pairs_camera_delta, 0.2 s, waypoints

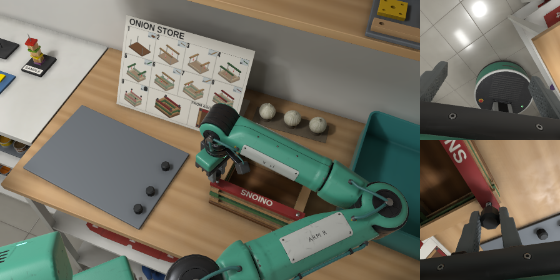R 17 88 1053, -2 59 81, -68 58 -44, 25. L -720 60 980, -2 58 81, 91 -32 25, 110. Base. Camera 1060, 2 -58 -81

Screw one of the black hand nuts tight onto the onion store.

R: position x=+4 y=+6 z=+4 grip=-25 | L: position x=+0 y=+0 z=+0 rotation rx=+0.1 ry=+0.0 rz=+0.0 | base forward=+0 left=+0 turn_left=+0.0
